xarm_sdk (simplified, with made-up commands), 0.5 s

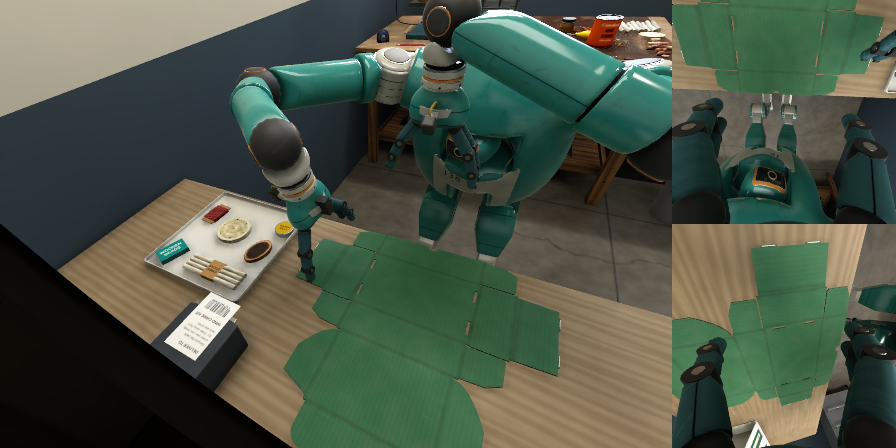R 511 -198 136, -21 14 -97, -98 2 21, 126, tips 0 -75 146, 12 74 147, -12 74 147. L 368 -55 246, 0 0 -100, 0 -100 0, 126, tips 0 75 145, 12 -74 147, -12 -74 147. Base. Camera 869 47 576, -63 -39 -67, -46 88 -8
right.set_servo_cartesian([511.4, -198.2, 135.9, 167.7, 7.5, -92.9])
right.set_gripper_position(850)
right.move_thumb(0.0, -74.9, 145.6)
right.move_index(11.5, 73.6, 146.7)
right.move_middle(-11.5, 73.6, 146.7)
left.set_servo_cartesian([367.6, -55.2, 246.0, -179.9, 0.0, 0.0])
left.set_gripper_position(850)
left.move_thumb(0.0, 75.1, 145.4)
left.move_index(11.5, -74.1, 146.5)
left.move_middle(-11.5, -74.1, 146.5)
base.move(0.0, 0.0, 0.0)

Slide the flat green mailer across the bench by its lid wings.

right.set_servo_cartesian([527.7, -188.2, 143.5, 171.5, 2.2, -90.2])
left.set_servo_cartesian([367.6, -55.3, 245.9, -179.9, 0.0, 0.0])
